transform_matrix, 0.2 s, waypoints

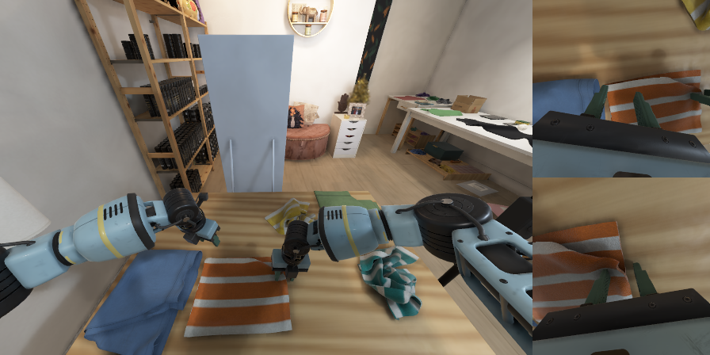R 452 -82 302, 0 13 -99, -1 -99 -13, 42. L 530 167 410, 23 -12 -97, -39 -92 2, 46. Base. Head -3 34. Camera 149 -4 920, 82 -4 -57, -5 -100 0
right matrix: 1.000 -0.012 -0.003 0.452 -0.012 -0.992 0.126 -0.082 -0.005 -0.126 -0.992 0.302; gripper: 0.042
left matrix: 0.890 -0.393 0.231 0.530 -0.375 -0.919 -0.117 0.167 0.258 0.017 -0.966 0.410; gripper: 0.046
base: 0.000 0.000 0.000
head: -0.051 0.602

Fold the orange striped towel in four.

right matrix: 1.000 -0.012 -0.003 0.452 -0.012 -0.990 0.142 -0.076 -0.004 -0.142 -0.990 0.302; gripper: 0.028
left matrix: 0.890 -0.393 0.231 0.530 -0.375 -0.920 -0.116 0.166 0.258 0.017 -0.966 0.410
